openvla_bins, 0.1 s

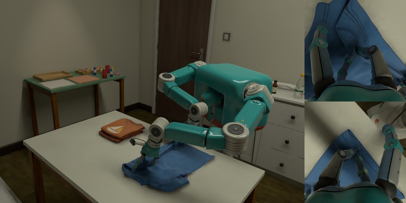R 171 211 1315, -28 80 53, 65 56 -51, 0, tips 0 -6 124, 75 0 122, 0 5 127, -75 0 122. L -27 278 1098, -26 81 53, -65 -55 52, 1, tips 0 9 121, 75 0 122, 0 -5 119, -75 0 122. Base. Camera 655, 3 -94 -33

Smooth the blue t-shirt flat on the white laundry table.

128 128 128 125 129 125 0 128 127 129 128 128 128 128 129 129 128 128 128 128 129 128 127 129 126 0 128 128 128 128 128 128 128 128 128 128 128 128 128 128 128
